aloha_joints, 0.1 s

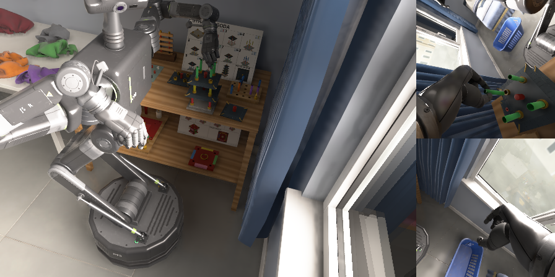R joints 76 120 -22 140 121 -81 29, 207 -336 1161, 1 0 -100, 100 8 1, 23, tips 15 20 125, 15 73 125, 7 44 74, -10 40 66, -22 39 59. L joints 100 109 -85 127 126 -73 -80, 275 358 1020, 34 0 -94, 0 100 0, 1, tips 15 -34 124, 16 -56 126, 7 -44 65, -10 -43 57, -22 -41 52. Torso joints 280. Base. Camera 500 -852 1757, -12 70 -70, 97 24 8
[1.752, 1.900, -1.485, 2.223, 2.196, -1.266, -1.394, 0.01, 0.015, -0.034, 0.124, 0.016, -0.056, 0.126, 0.007, -0.044, 0.065, -0.010, -0.043, 0.057, -0.022, -0.041, 0.052, 1.334, 2.087, -0.387, 2.450, 2.108, -1.421, 0.514, 0.24, 0.015, 0.020, 0.125, 0.015, 0.073, 0.125, 0.007, 0.044, 0.074, -0.010, 0.040, 0.066, -0.022, 0.039, 0.059, 0.280, 0.000, 0.000, 0.000]

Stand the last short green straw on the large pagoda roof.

[1.749, 1.906, -1.511, 2.204, 2.225, -1.252, -1.429, 0.00, 0.016, -0.042, 0.122, 0.017, -0.049, 0.123, 0.007, -0.044, 0.064, -0.010, -0.043, 0.057, -0.021, -0.041, 0.052, 1.333, 2.087, -0.386, 2.450, 2.108, -1.421, 0.514, 0.24, 0.015, 0.020, 0.125, 0.015, 0.074, 0.125, 0.007, 0.044, 0.074, -0.010, 0.040, 0.066, -0.021, 0.039, 0.059, 0.280, 0.000, 0.000, 0.000]
